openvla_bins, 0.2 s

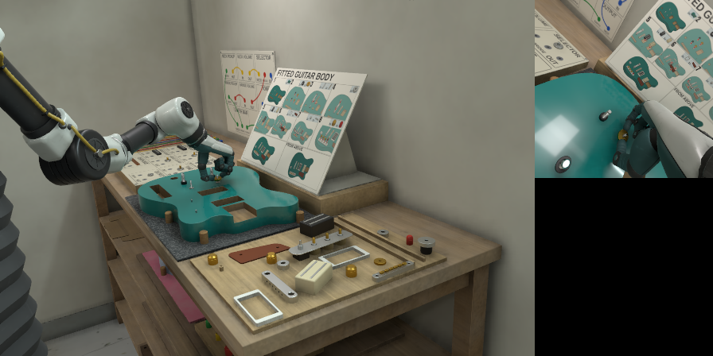R -130 8 1274, 7 95 30, 79 -24 57, 8, tips 18 30 107, 19 63 107, 7 44 65, -10 43 57, -22 41 52. Base. Camera 1272, -7 -95 -30

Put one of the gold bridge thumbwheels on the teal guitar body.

128 131 128 128 128 128 0 128 128 128 128 128 128 128 128 128 128 128 128 128 128 128 128 128 128
